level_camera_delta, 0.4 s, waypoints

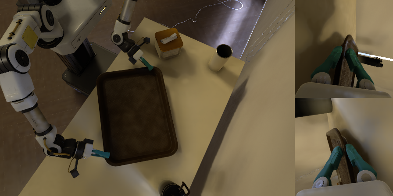R -169 806 49, 87 46 -15, -48 87 -9, 5. L 10 804 445, 71 39 -59, 9 -88 -47, 6. Camera 879, 0 94 34, 100 0 0

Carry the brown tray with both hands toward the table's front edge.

R473502579500506499495 L491503570501505499495
